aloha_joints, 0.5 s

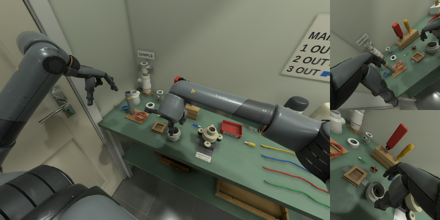R joints 90 14 -74 82 -127 83 -97, 491 192 94, 0 0 -100, 100 8 0, 74, tips 17 1 123, 28 92 125, 6 92 124, -13 40 67. L joints -26 62 58 135 82 -92 15, 373 467 250, 0 0 -100, -100 0 0, 96, tips 17 13 122, 29 -106 123, 6 -107 125, -13 -40 67. Torso joints 579. Base. Camera 123 41 542, 65 36 -66, 49 -87 0
[-0.458, 1.088, 1.017, 2.351, 1.433, -1.612, 0.269, 1.00, 0.017, 0.013, 0.122, 0.029, -0.106, 0.123, 0.006, -0.107, 0.125, -0.013, -0.040, 0.067, 1.568, 0.248, -1.300, 1.430, -2.223, 1.442, -1.690, 0.77, 0.017, 0.001, 0.123, 0.028, 0.092, 0.125, 0.006, 0.092, 0.124, -0.013, 0.040, 0.067, 0.579, 0.000, 0.000, 0.000]

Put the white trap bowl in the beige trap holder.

[-0.462, 1.082, 1.012, 2.353, 1.427, -1.607, 0.266, 1.00, 0.017, 0.013, 0.122, 0.029, -0.106, 0.123, 0.006, -0.107, 0.125, -0.013, -0.040, 0.067, 1.491, 0.206, -1.350, 1.404, -2.304, 1.395, -1.657, 0.77, 0.017, 0.001, 0.123, 0.027, 0.092, 0.125, 0.006, 0.093, 0.124, -0.013, 0.040, 0.067, 0.582, 0.000, 0.000, 0.000]
